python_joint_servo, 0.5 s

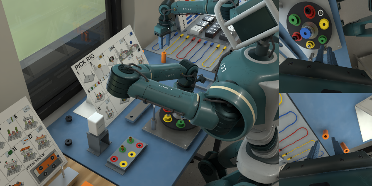R joints 99 42 -110 60 -77 81 -149, 583 -359 909, 0 -1 -100, 26 97 0, 40. L joints 107 24 -106 137 -85 73 -15, 248 66 914, 0 2 -100, -82 58 1, 13. Torso joints 355. Base. Camera -139 934 1780, 44 -64 -63, -83 -56 -1
right.servo_j([1.725, 0.730, -1.927, 1.053, -1.349, 1.410, -2.599])
right.gripper.move(0.040)
left.servo_j([1.871, 0.421, -1.853, 2.397, -1.486, 1.280, -0.266])
left.gripper.move(0.013)
torso.move(0.355)
base.move(0.000, 0.000, 0.000)

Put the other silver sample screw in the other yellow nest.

left.servo_j([1.835, 0.144, -1.837, 2.281, -1.508, 1.240, 0.001])
left.gripper.move(0.000)
